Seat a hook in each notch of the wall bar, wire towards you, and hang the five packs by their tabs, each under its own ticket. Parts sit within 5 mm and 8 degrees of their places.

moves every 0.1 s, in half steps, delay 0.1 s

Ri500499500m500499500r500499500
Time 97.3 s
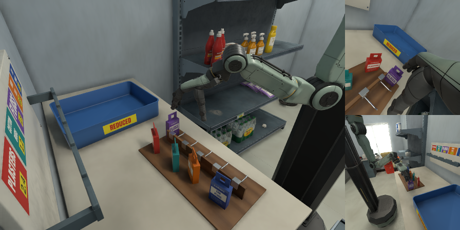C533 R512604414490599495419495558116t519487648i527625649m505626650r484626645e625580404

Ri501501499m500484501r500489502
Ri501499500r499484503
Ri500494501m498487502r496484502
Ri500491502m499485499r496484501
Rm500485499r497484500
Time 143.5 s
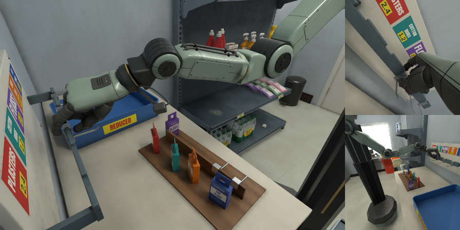C533 R439573347449585515422462450000t522563642i528604650m507543592r487540581e568546394

R532448507500498500500
R557464511500496500500
R579482517500496500500
R594502522500496500500
R602518524500496500500
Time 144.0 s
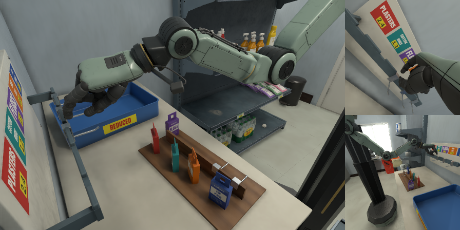C533 R451563349448584513423461449000t523563642i528604650m507543592r487540581e575553396

R604524523500496500500
R604528523500496500500
R602534522500496500500
R600540522501496498500
R597544520501496498500
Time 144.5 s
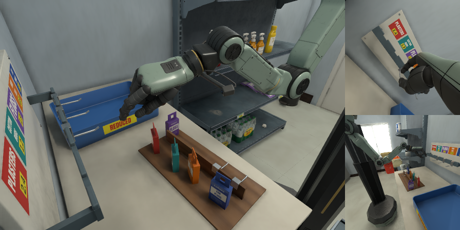C533 R479569355447584511426460446000t523563642i528604650m507543592r487540581e598570405

R595550520500496500500
R592556521500496500500
R590560520500496500500
R586564519500496500500
R585566518
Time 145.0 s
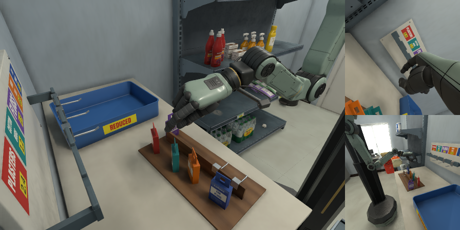C533 R505583360446584508429459443000t523563642i528604650m507543592r487540581e623579418

R585568518501496498500
R583568518500496500500
R580568519500496500500
R571574516498496499500
R556584511498496499500
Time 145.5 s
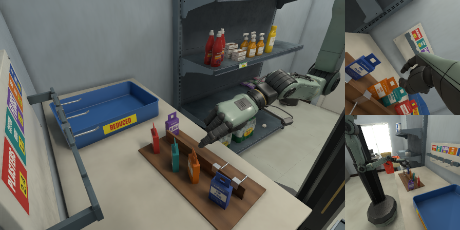C533 R528601365445583506431459440000t523563642i528604650m507543592r487540581e647580433

R536582506
R516568503
R504544501
R500518500
R500504500500498500500
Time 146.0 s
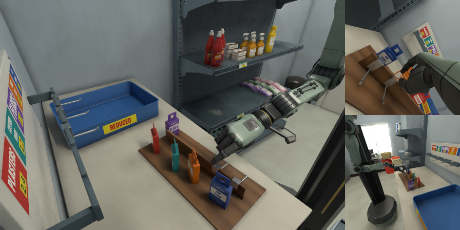C533 R536620367445583505432459439000t523563642i528604650m507543592r487540581e654578439

hold
hold
R500498500
hold
R500504500
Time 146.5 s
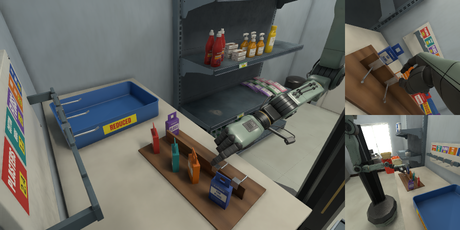C533 R536621367445583504433459439000t523563642i528604650m507543592r487540581e654578439

R501520498
R499536497502502501500
R499540497
R500532500
R500516500
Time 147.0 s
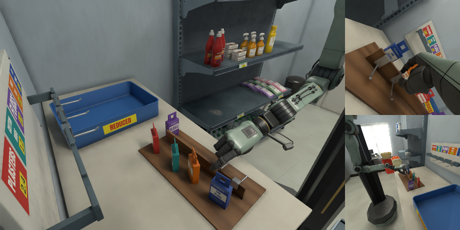C533 R536627367445583505432459439000t523563642i528604650m507543592r487540581e653578439

hold
hold
Rt499504498
Rt500506496i500494500
hold
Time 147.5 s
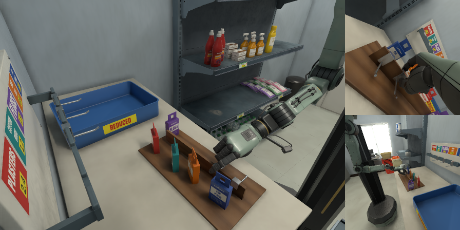C533 R536629367445583505432459439000t523563642i528604650m507543592r487540581e653579438

Rt500505497i500494500
Ri500494500
Rt500507497i500494500
Rt500508496
Rt500509496
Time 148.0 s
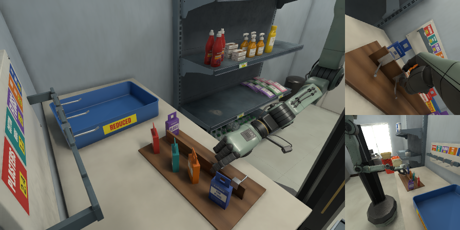C533 R536629367445583505432459439000t524566640i528597651m507543592r487540581e653579438

hold
hold
R502476501t500509495
R500450500
R492424497
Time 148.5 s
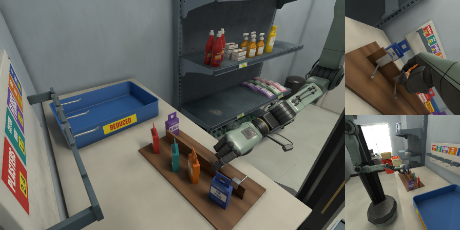C533 R536626367445583505432459439000t524567640i528598651m507543592r487540581e653578439

R483408494
R465408484t499502498
R447418476501502498500t499503498
R430430470t500504498
R422438467501504498500t500507497
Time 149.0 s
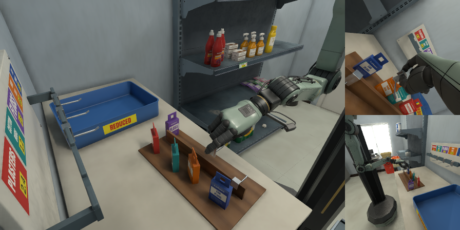C533 R527603363446584506431460439000t523566640i528597651m507543592r487540581e647580433

R422440467
R422440467502504501500t501508496
R422442467
R421442465501502498500
R421442465501504498500
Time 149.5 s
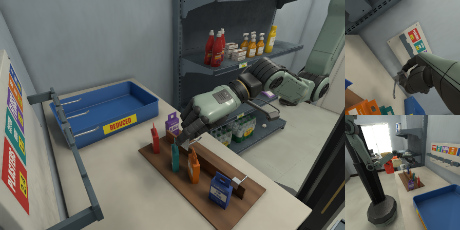C533 R508588355446584508429461441000t524566641i528597651m507543592r487540581e624579417

R422442467
R422442467500502500500
R422440467500502500500
R422440467500504500500
R422442467500504500500
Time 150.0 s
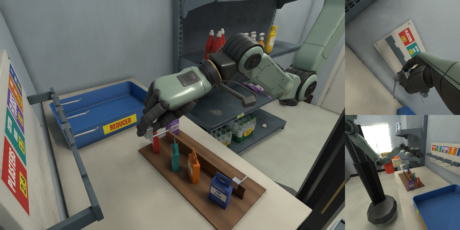C533 R484571344448585511427463443000t524566641i528597651m507543592r487540581e600571403

R422448463500502500500
R421456460500502500500
R419470458500502500500
R423484454
R438498460
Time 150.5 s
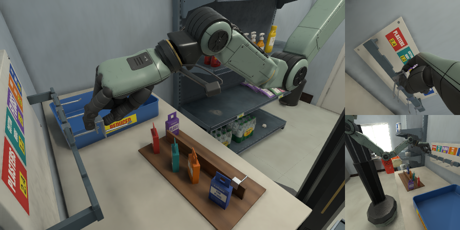C533 R461559334450586513425465444000t524566641i528597651m507543592r487540581e580555390

R455504470499500502500
R478504484
hold
R504502499499500502500
hold
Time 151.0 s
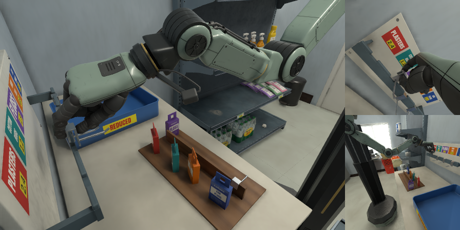C533 R453559328450585514425464445000t524566641i528597651m507543592r487540581e572545385

R500502500
R498504499
R496514499504500493500
R493524496508500488500
R491524495
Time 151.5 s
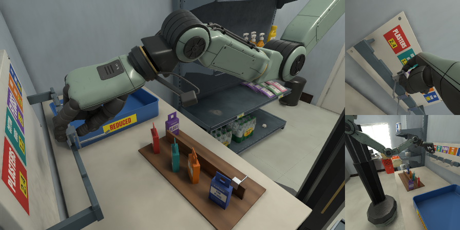C533 R453561328451586515424466444000t524566641i528597651m507543592r487540581e572545385

R493522496
R497520497
R500520500
R502526501497500501500t500503498
R500530500497500503500t500504497
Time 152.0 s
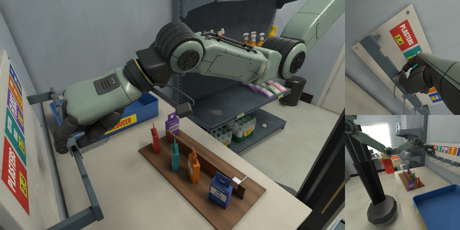C533 R452568327454587517423470444000t524567641i528597651m507543592r487540581e570543384

R500526500497500503500t500506497
R501520503499500504500t500508496
R501510503t500509496
hold
hold
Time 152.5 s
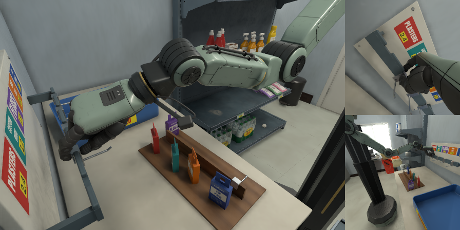C533 R452573327451586515424467444000t524567640i528597651m507543592r487540581e572546385

hold
Rt498497502i500506500
Rt498495503
Rt497494503i500506500
Rt498497501
Rt499501499i500500499
Rt499503498
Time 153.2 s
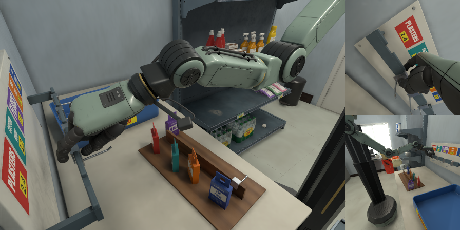C533 R452573327452586515424467444000t523562643i528604651m507542592r487540581e572546385

Ri499499500
Ri499500500
hold
hold
R500474500
R506452502
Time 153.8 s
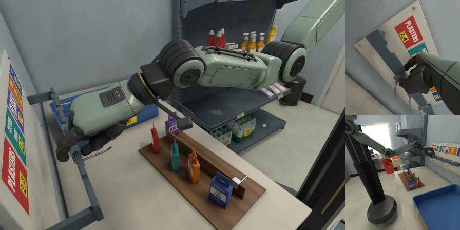C533 R452573327452586515424467444000t524564642i527603650m507542592r487540581e572546385

R533456509
R564480516497498501500
R583510522
R591534525499498502500
R593546525500498500500
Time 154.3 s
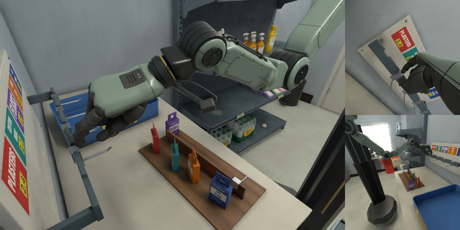C533 R464566330451586513425466444000t524564642i527603650m507542592r487540581e580554389

R593548525500498500500
R593548525500498500500
R595548526498498499500
R595548524497498501500
R595548526499498502500
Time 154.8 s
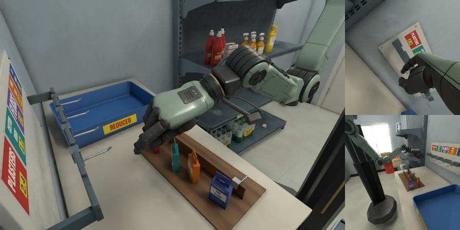C533 R489579337449585511427464442000t524564642i527603650m507542592r487540581e602571400

R593548525500496500500
R593548524500496500500
R593548524499498502500
R595548526497498501500
R595546526
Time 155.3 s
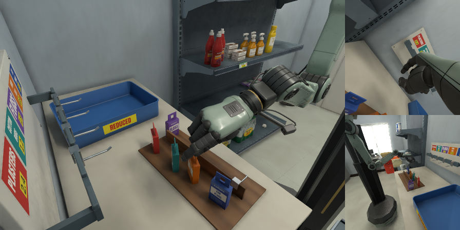C533 R512590343447585509429462441000t524564642i527603650m507542592r487540581e625579415

R593546525500498500500
R591548525500496500500
R588552522497496501500
R576564520
R558574516500498500500
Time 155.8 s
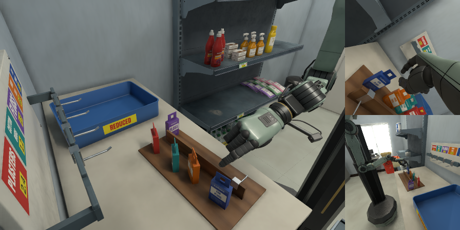C533 R540604350446584505432459439000t524564642i527603650m507542592r487540581e644580435

R533572509
R513560505
R504536501
hold
R500500500
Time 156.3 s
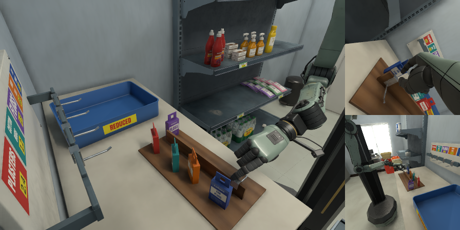C533 R549621353445584505432459439000t524564642i527603650m507542592r487540581e649579442

hold
hold
hold
hold
R499500497
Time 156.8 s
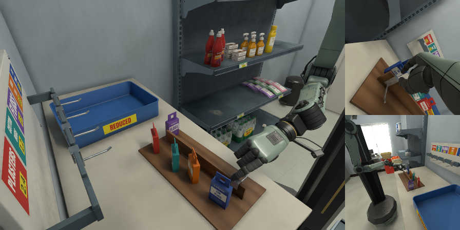C533 R549621353446584505432459439000t524564642i527603650m507542592r487540581e648579442

hold
hold
hold
R499518502
R501536503499498502500
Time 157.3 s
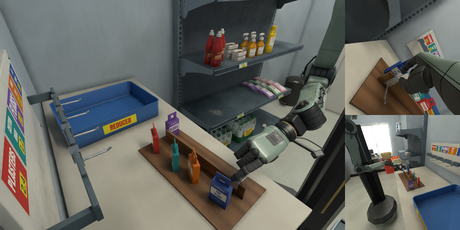C533 R549621352446584505432459439000t524564642i527603650m507542592r487540581e648579441

R501540503
R502534501500500500500
R500520500
hold
hold
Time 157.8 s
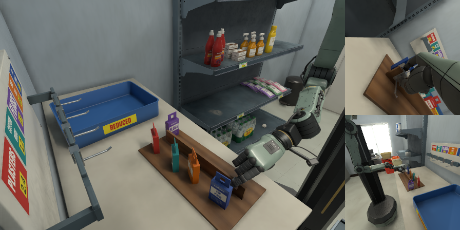C533 R549629353445583505433459438000t524564642i527603650m507542592r487540581e648579441

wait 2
Rt500507496i500494500
Ri501494500
Ri501494500
Rt500506496i501494500
Rt500509495
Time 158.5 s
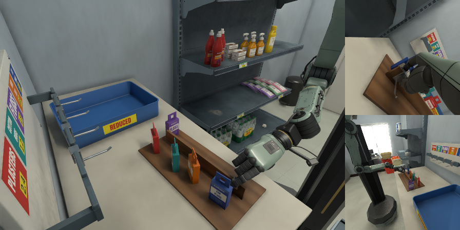C533 R549629353445583504433459438000t524567640i528599650m507543592r487540581e648579441

Rt500510494i500494500
hold
Rt500509495
Rt499508496
hold
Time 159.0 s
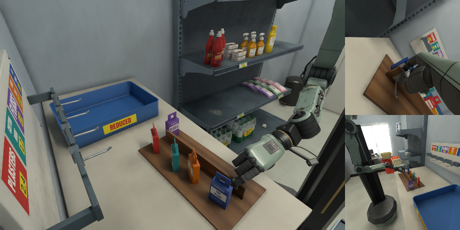C533 R549629353445583504433459439000t525568639i528599650m507543592r487540581e648579441

hold
R500476500
R498448499
R493422496
R484408490
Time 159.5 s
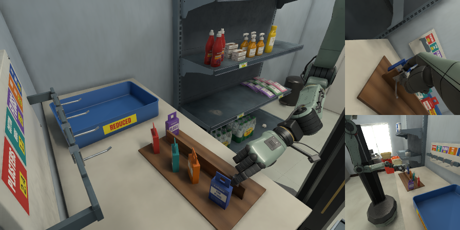C533 R548624352445583504433459438000t524568639i528599650m507543592r487540581e649579442

R466408482500502500500t499503498
R446418473t499504498
R432430464501502498500t500506497
R426438462503504499500t500508496
R424442461t501509495
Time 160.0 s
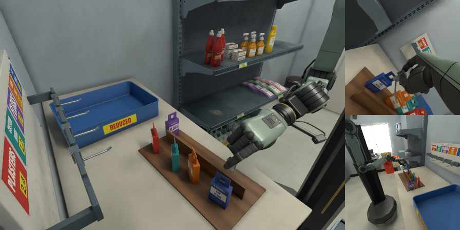C533 R537601347446584505432460439000t524567640i528598650m507543592r487540581e641580431

R423442461500504500500t501509495
R423440461
R424440461501502498500
R424442461501502498500
R423442461500504500500
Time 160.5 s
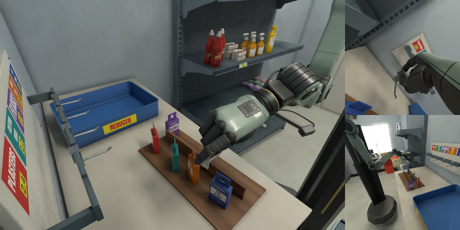C533 R516585336447585508429462441000t525568640i528598650m507543592r487540581e622578410

R424442461500504500500
R424440461
R424440461500502500500
R424442461500504500500
R423448459
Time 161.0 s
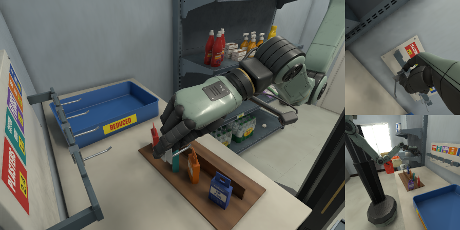C533 R495569325449585510427463443000t525568640i528598650m507543592r487540581e601568393

R422456456500502500500
R421470454500502500500
R423484453
R438498458
R456504468499500502500
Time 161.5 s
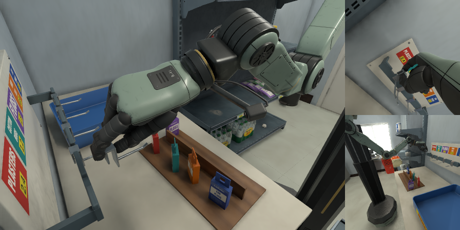C533 R473559313450586513425464444000t525568640i528598650m507543592r487540581e583551379

R476504483
hold
hold
hold
hold
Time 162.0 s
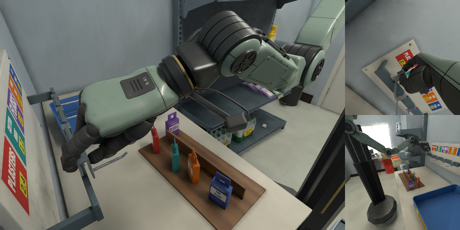C533 R467559309449585513425464444000t525568640i528598650m507543592r487540581e579545376

hold
hold
R502502501
hold
hold
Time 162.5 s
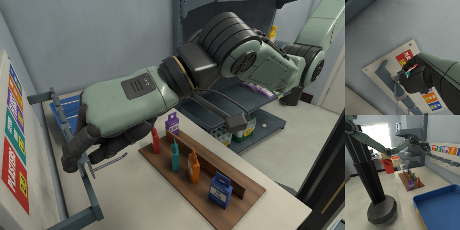C533 R467560309449585512425464444000t525568640i528598650m507543592r487540581e579546376

hold
R497514497501504496500
R493526496503506492500
R493526496504504495500
R493520496
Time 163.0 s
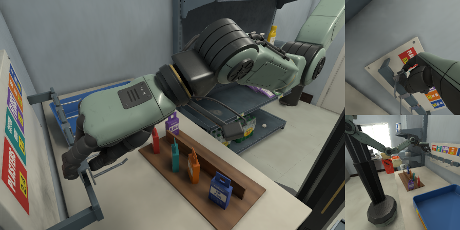C533 R466563308452587515423467446000t525568640i528598650m507543592r487540581e578544375

R497522497
R500522500
R502526501497500503500t500503498
R502528501496500505500t500504497
R502526501497500503500t500506497
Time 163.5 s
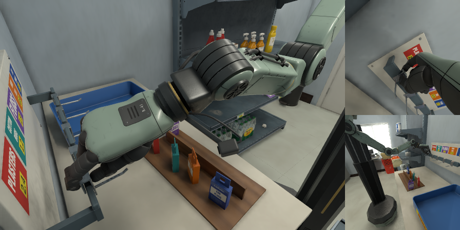C533 R466570308451586515423466446000t525567640i528598650m507543592r487540581e578544375

R500518500497500503500t500508496
R501510503499500502500t500509495
Rt500510495
hold
hold
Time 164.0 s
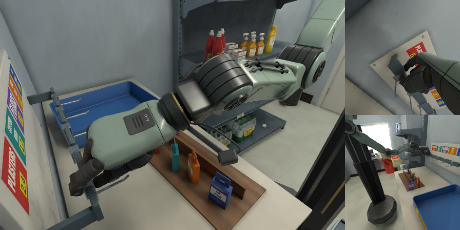C533 R466573308450585513424463447000t525569639i528599650m507543592r487540581e580547376

Rt497494503i500504500
Rt496490505i500506500
Rt496488506i500506500
Rt497495502i500503500
Rt499502499i499499500
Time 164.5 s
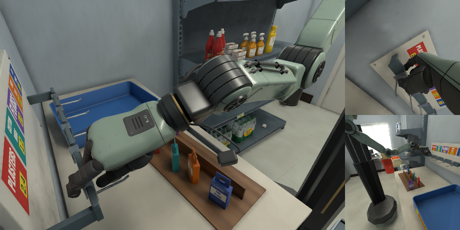C533 R466574308450585514423464447000t522559645i528605650m507542592r487540581e580547376

Rt500506497
hold
Rt499504498
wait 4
R500498500
hold
R499498502
hold
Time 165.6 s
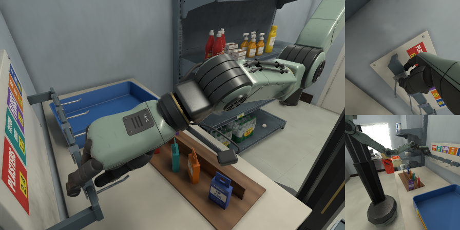C533 R466573308450585514424464447000t523563642i527603650m507542592r487540581e580546376

hold
R502474501t497480505i500478500m500503522r500501521
R506450502498502499500t497471506i500482500m499537555r497536560
R521450512490508499500t497466505i500489499m499541552r497543558
R542470525480514495500t497472502i499497498r497543536
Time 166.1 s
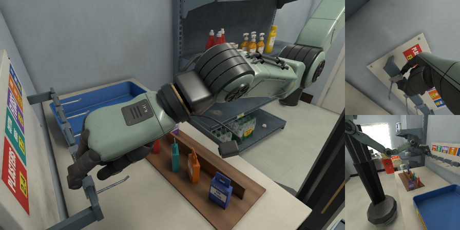C533 R466568308450586513423463448003t522548647i528594651m507546616r487542607e579546376

R555496531474518495500t499479500i500508499m499525508r499529509
R558518535470520494500t500485500i500510500m499519503r500518503
R558532535471522492500t500491500r500514502
R558532535471522492500m500507501
R560534535470522494500
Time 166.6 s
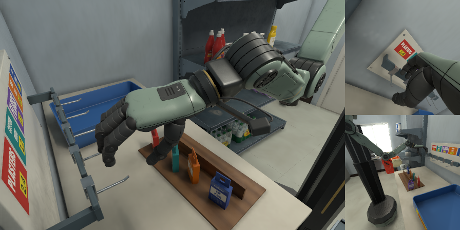C533 R478567315455589501415457468060t520517648i527596650m505594649r484594645e590558383

R560532535470522494500
R560532535473522493500
R560532535473522493500
R560534535471524492500
R559534533471524492500
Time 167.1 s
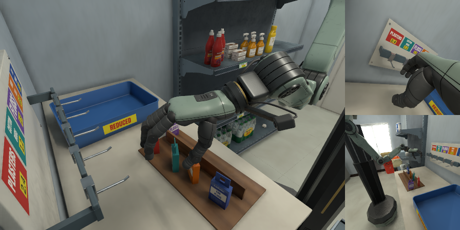C533 R497576324459590483409458501066t519514648i527598650m505598650r484599646e605570394

R560534533471522492500
R560532535472522495500
R560532535472524495500
R560534533471522492500
R560534533471522492500
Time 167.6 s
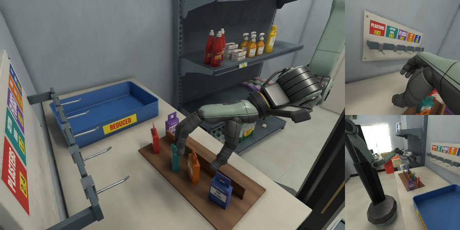C533 R513585333458585467411468531066t519514648i527598650m505598650r484599646e619577406

R560534533473524493500
R560534533473524493500
R560536533471522492500
R557538530473522493500
R548544525475522493500
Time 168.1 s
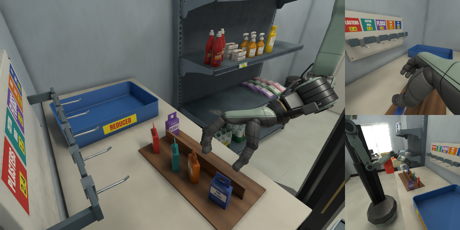C533 R529593342455577454419486557066t519514648i527598650m505598650r484599646e632580419

R526548511479518493500
R504548495487510495500
R494532492494504498500
hold
hold
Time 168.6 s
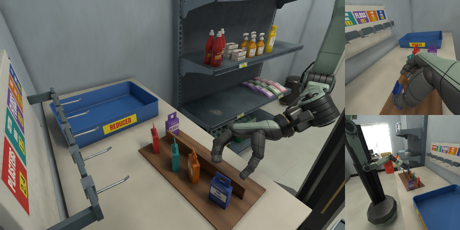C533 R535605344451570448427500568066t519514648i527598650m505598650r484599646e636580425

hold
R496518494501502498500
R489540488
R486552485
R486556485
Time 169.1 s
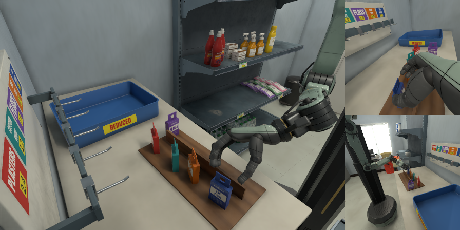C533 R534609342452571449428500569066t519514648i527598650m505598650r484599646e635580423

R487546487
R492532491
R497516497
R498504499
hold
